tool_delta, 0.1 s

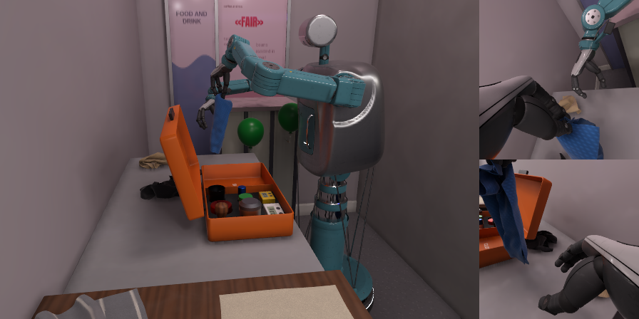R -132 367 1615, 28 83 -47, -76 -11 -64, 56, tips 15 11 125, 21 82 126, 4 82 125. L -79 207 1478, 0 100 0, 80 0 -60, 0, tips 14 -35 126, 21 -48 125, 5 -48 126. Base. Camera 1340, 0 31 95, 100 0 0

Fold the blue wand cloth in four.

R515512502494511512501t500500500i500500500m500501500 L500500500500500500501t502483495i499507497m500504498 B500500500
